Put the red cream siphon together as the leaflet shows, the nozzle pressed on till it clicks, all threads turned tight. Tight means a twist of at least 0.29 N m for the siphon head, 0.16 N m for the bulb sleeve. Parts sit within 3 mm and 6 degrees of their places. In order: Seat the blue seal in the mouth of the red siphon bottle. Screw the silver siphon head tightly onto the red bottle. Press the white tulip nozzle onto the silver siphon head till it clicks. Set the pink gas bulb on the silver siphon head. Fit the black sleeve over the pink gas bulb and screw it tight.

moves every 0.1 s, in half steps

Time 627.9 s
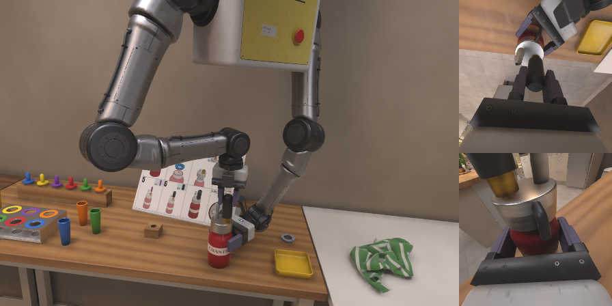C517 R502632449429509430429500571073e562551475 L506599447500600500596500474030e439548401

L500500500500612500500
L499500502500610500500
L500500500500612500500e464508581
L500500500500612500500
L500500500500612500500
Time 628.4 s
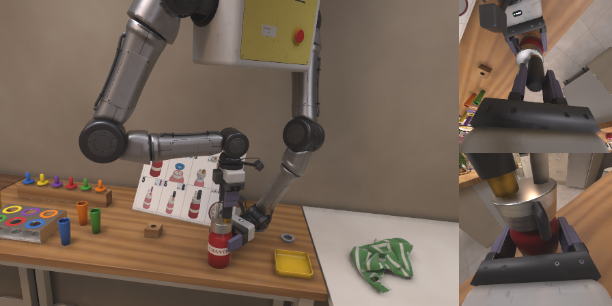C517 R502632449430509430429500571073e562551475 L506599447500600500526500403030e428550422

L500500500500608500500e478498593
L500500500500590500500
L499500502500564500500
L500500500500534500500
L500500500500512500500
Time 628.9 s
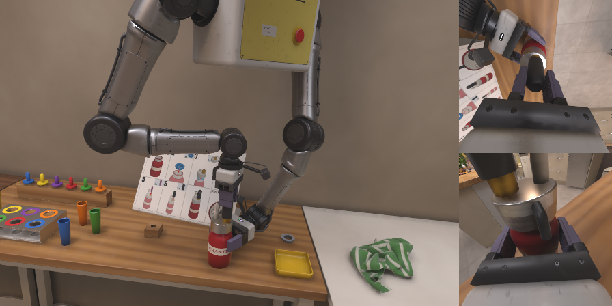C517 R502632449430509430429500571073e561551475 L506599447500600500466500406030e425549439

hold
hold
L499500502500498500512
hold
hold
L500500500
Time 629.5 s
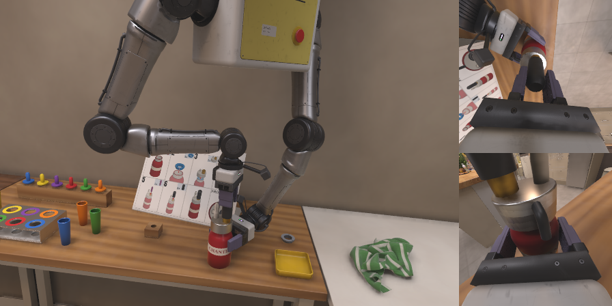C517 R502632449430509430429500571073e561551476 L506599448500600500466500406030e424549440

hold
hold
L500500500500488500500
L500500500500466500500
L500500500500436500500
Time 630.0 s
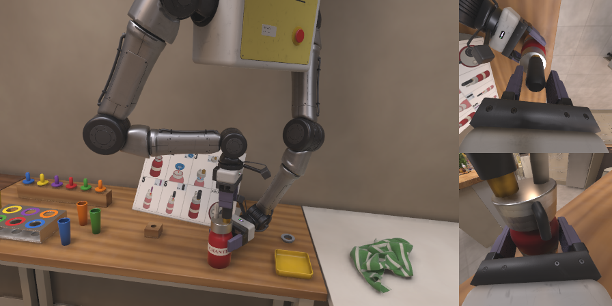C517 R502632449430509430429500571073e561551475 L506599448500600500477500403042e425549436

L500500500500410500500e515504424
L500500500500394500500
L500500500500388500500
L500500500500388500500e531496418
L500500500500388500500
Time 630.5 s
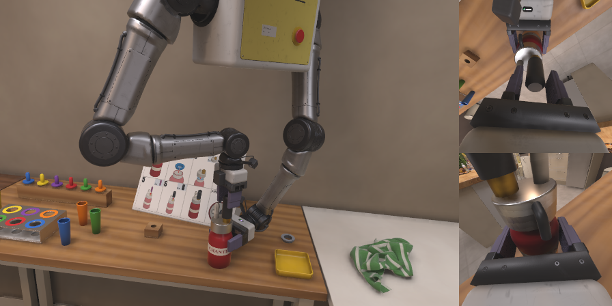C517 R502632449430509430429500571073e562551475 L506600447500600500566500425042e432549414

L499500502502390501500
L500500497500388500500e543488430
L500500500500388500500
L499500502500388500500
L500500500500390500500e550484443
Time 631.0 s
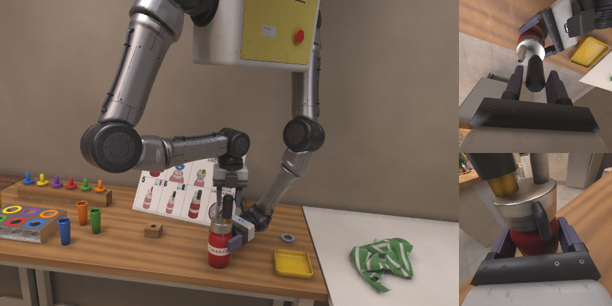C517 R502632449430509430429500571073e562551475 L506600447500600499598500519042e444546395

L500498500502388501500
L502498501502388501500e558480449
L501500498500388500500
L500500503500388500500
L500500500500388500500e570474457
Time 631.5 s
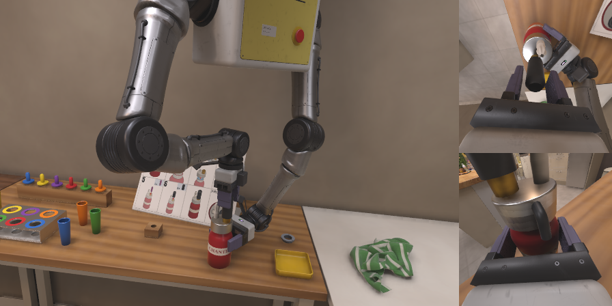C517 R502632449430509430429500571073e562551475 L506600447500600499532500595042e460540381

L500500500500402500500
L499500502500422500500
L502498501502450501477
L500500500502478501500
Le496502502
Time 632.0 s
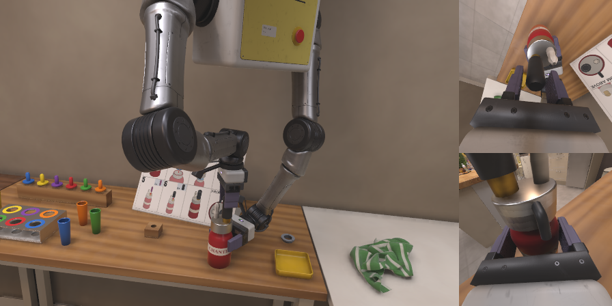C517 R502632449430509430429500571073e562551475 L506599447500600500472500596042e473535375

hold
hold
hold
hold
hold
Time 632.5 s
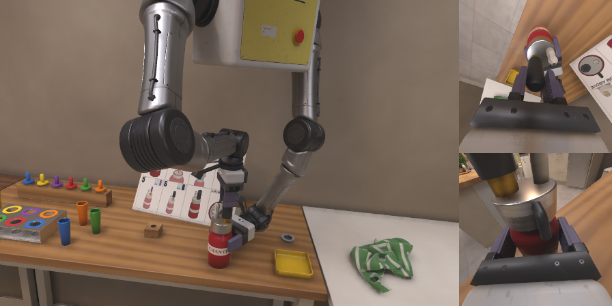C517 R502632449430509430429500571073e562551475 L506600447500600500472500596030e471536375

L499498502500514500500
L499498502500538500500
L500498500500568500500
L500500500500596500500e434526535
L500500500500612500500
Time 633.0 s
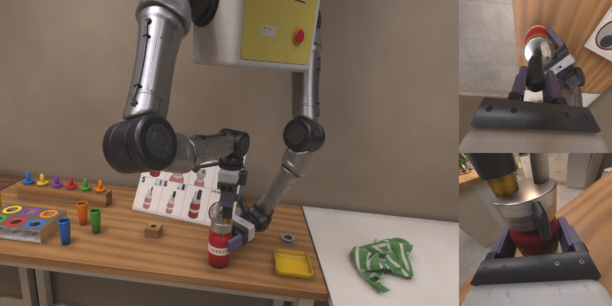C517 R502632449429509430429500571073e562551475 L506600447500600500529500596030e462540380

L499500502500618500500e426528552
L500500500500620500500
L500500500500618500500e436522559
L500500500500618500500
L499500502500618500500
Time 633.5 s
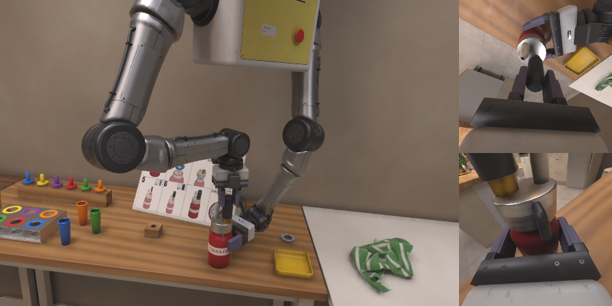C517 R502632449429508430429500571073e561551476 L506600448500600499599500517030e444546394

L500500500502618501500e447516568
L500500500502618501500
L499500502500618500500
L499500502500618500500e459510582
L500500500502618501500
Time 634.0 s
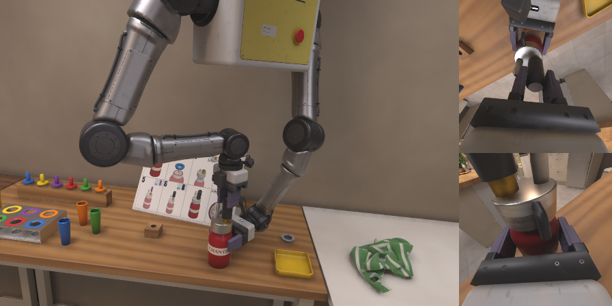C517 R502632449429509430429500571073e562551475 L506600447500600500559500420030e432549414

L502500501502620501500e468504593
L500500500502618501500
L499500502500618500500
L499500502500604500500
L500500500500582500500e494498551
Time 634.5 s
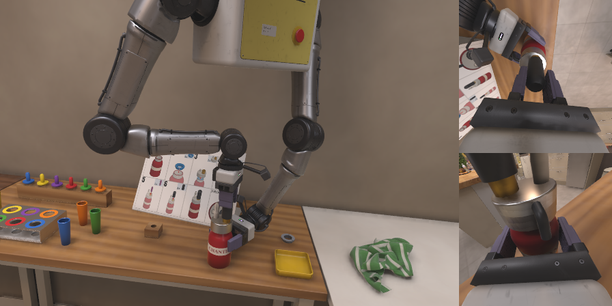C517 R502632449430509430429500571073e561551476 L506600448500600500461500408030e425549438

L500500500502552501500
L500500500502522501500
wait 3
L500500500500500500512
hold
hold
